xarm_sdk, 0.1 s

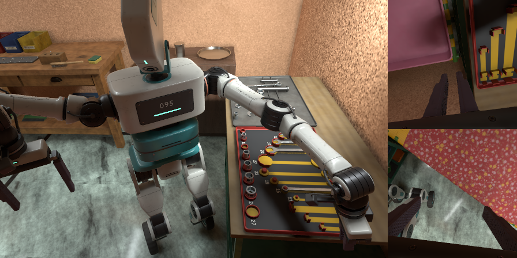R 300 -410 258, 0 0 -100, 0 -100 0, 128. L 687 326 96, 13 23 -97, -87 50 0, 18. Base. Camera 836 -162 787, -73 27 -63, 39 92 -5
right.set_servo_cartesian([299.8, -410.2, 258.1, 179.9, 0.1, 0.0])
right.set_gripper_position(850)
left.set_servo_cartesian([687.1, 326.5, 95.8, 180.0, 15.1, -119.8])
left.set_gripper_position(119)
base.move(0.0, 0.0, 0.0)

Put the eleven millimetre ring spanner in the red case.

right.set_servo_cartesian([299.6, -410.3, 258.3, 180.0, -0.1, 0.0])
left.set_servo_cartesian([686.9, 326.0, 96.3, 180.0, 15.1, -119.8])
base.move(-0.2, 0.0, 6.1)
